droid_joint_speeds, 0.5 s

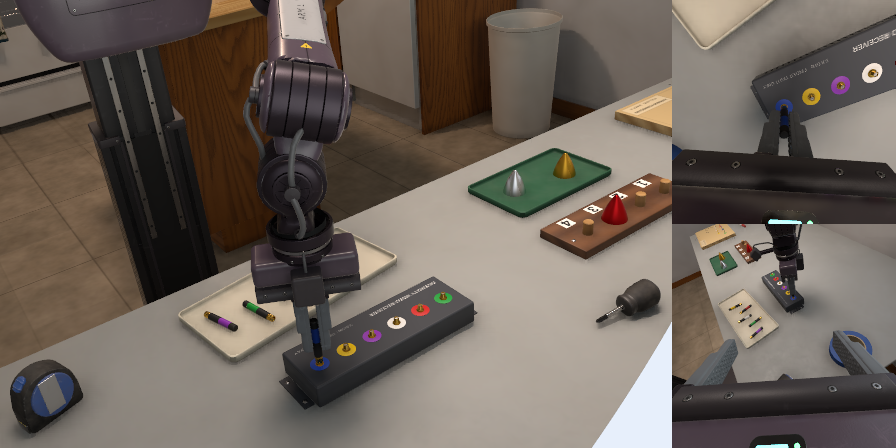R joints 65 83 -70 98 -50 45 -130, 496 -283 1075, 21 83 -52, 95 -31 -11, 110. L joints 74 -8 -80 18 -78 -16 92, 610 36 872, 0 -1 -100, 35 94 -1, 9. Torso joints 790. Camera 1208 -174 1383, -80 34 -50, 44 89 -11

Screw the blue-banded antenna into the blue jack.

[0.00, -0.01, 0.00, 0.00, 0.00, 0.00, 0.00, 0.00, 0.07, -0.02, -0.39, 0.04, 0.04, 0.38, -1.94, 1.00, 0.000]
